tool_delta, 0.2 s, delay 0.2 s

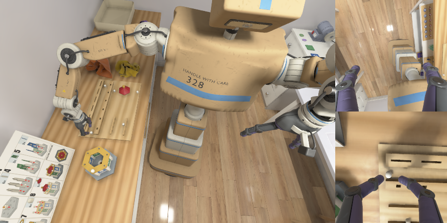R -395 917 385, 0 100 0, 6 0 100, 29, tips 0 -23 146, 0 23 147. L 347 439 169, 0 100 0, -97 0 23, 126, tips 0 75 146, 0 -74 147. Base. Camera 972, 7 86 50, 100 -8 0

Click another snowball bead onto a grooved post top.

R495493521500500500499t500499500i500500500 L500500500500500500500 B500500500
